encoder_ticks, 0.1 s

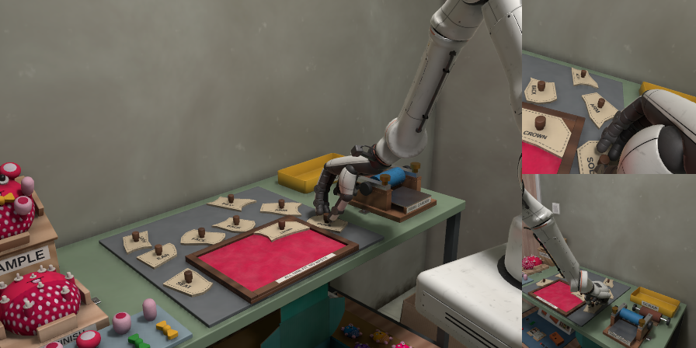R joints 8 30 123 117 29 -130, 649 46 844, 10 32 -94, 99 1 11, 15, tips 21 49 177, 33 86 178, 8 85 178, -14 58 94, -30 55 85. Torso joints 536. Camera -414 760 1416, 84 -42 -34, -46 -89 -4
2135,2384,3444,3385,2379,568,15,21,49,177,33,86,178,8,85,178,-14,58,94,-30,55,85,536

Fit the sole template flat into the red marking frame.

2134,2388,3443,3392,2380,560,7,21,54,177,33,81,178,8,81,178,-14,58,94,-30,55,84,536
